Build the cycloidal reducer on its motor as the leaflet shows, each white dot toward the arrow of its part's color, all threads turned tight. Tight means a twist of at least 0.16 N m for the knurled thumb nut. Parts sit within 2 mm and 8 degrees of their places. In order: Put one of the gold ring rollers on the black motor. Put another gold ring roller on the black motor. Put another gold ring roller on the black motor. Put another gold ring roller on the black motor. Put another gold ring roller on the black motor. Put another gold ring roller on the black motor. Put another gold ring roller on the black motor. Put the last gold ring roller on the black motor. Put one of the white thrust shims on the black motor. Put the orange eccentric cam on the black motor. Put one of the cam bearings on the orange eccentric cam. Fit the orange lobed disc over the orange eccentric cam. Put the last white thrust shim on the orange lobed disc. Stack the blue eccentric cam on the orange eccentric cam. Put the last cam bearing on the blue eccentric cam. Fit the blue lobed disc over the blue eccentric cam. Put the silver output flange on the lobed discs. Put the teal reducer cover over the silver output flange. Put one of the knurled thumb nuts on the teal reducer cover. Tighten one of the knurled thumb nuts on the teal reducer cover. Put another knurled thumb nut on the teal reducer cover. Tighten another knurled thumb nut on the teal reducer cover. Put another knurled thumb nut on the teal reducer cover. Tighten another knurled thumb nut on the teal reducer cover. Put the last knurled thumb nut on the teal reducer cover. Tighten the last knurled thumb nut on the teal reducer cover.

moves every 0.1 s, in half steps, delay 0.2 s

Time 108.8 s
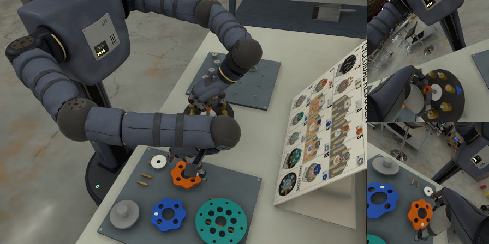C547 R486665361500600500417500556068t516490623i515604624m506543574r490540566l478539559e433608358 L503653405500600500600500501011t517471607i518437609m506455565r490458558l478459553e510614477

hold
hold
L500500503
L501502504
L501506504
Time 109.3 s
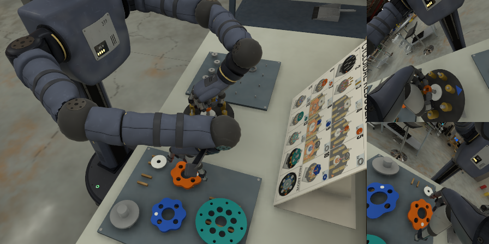C547 R486665361500600500417500556068t516490623i515604624m506543574r490540566l478539559e433608358 L503653405500600500600500501011t517471607i518437609m506455565r490458558l478459553e511614477

L501510501
L500512500
L500510500
L500510500
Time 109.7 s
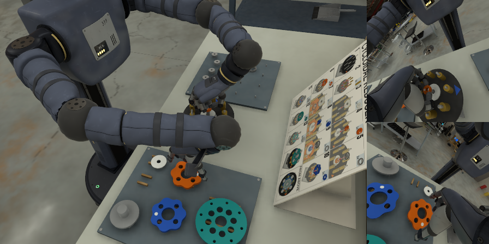C547 R486665361500600500417500556068t516490623i515604624m506543574r490540566l478539559e433608358 L503655406500600500600500501011t517471607i518437609m506455565r490458558l478459553e511615477

L500510500
L500512500
L500512500
L499512501
